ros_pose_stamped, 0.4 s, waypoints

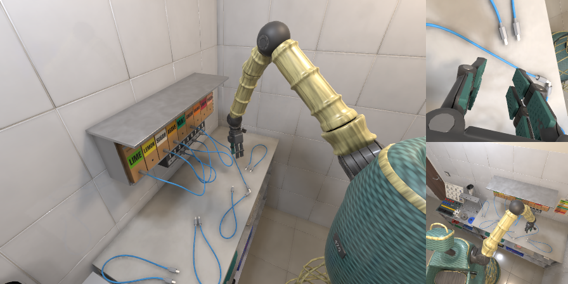R 470 -670 149, -11 7 -99, -49 86 11, 42. Base. Camera 501 319 919, 10 -81 -57, -99 -10 -2
pose: {position: {x: 0.4699, y: -0.6700, z: 0.1488}, orientation: {x: 0.256, y: -0.964, z: -0.047, w: 0.047}}
gripper: {position: 0.0424}
base: {forward: 0.0000, left: 0.0000, turn_left: 0.000}

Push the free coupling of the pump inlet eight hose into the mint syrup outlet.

pose: {position: {x: 0.4444, y: -0.6402, z: 0.1279}, orientation: {x: -0.009, y: -0.977, z: -0.178, w: 0.118}}
